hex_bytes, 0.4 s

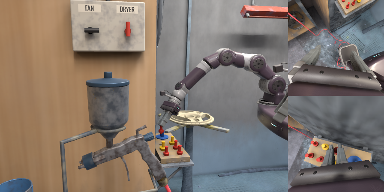R 90 357 1100, -52 77 -37, -57 1 82, 14. L 462 202 728, -37 90 23, 53 0 85, 94. Base. Camera 473, 0 19 98, 100 0 0

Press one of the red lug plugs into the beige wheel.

58BA7F5296C1807980FFF7FE8047FD800800800000800800800
